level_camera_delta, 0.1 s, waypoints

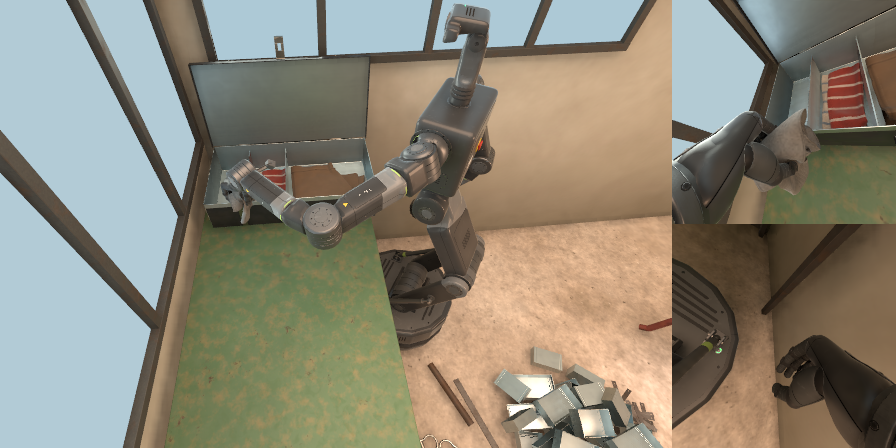R 441 1440 1249, 28 96 -6, -82 27 50, 16, tips 15 31 125, 21 62 126, 4 62 125, -13 62 122, -27 65 110. L -321 900 863, 1 100 0, 61 0 -79, 16, tips 16 -27 125, 21 -59 127, 4 -57 126, -13 -51 122, -28 -52 109. Base. Camera 1933, 0 77 64, 100 0 0

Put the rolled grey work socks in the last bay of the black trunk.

R500500500501500500499t500499500i500500500m500500500l499500500 L500500500500501500485t499493499i500504499m500502499r500500499l500499500 B512506469
